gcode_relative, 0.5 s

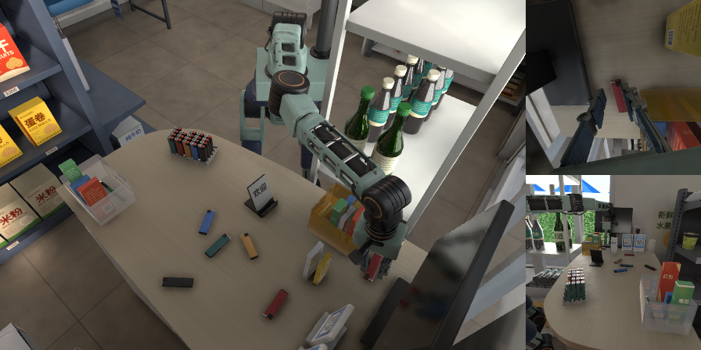R 711 188 63, 4 15 -99, -51 -85 -15, 30. Base. Camera 1075 -85 866, -63 0 -77, 0 100 0

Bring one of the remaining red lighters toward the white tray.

G91 G1 X0.4 Y0.1 Z-12.7
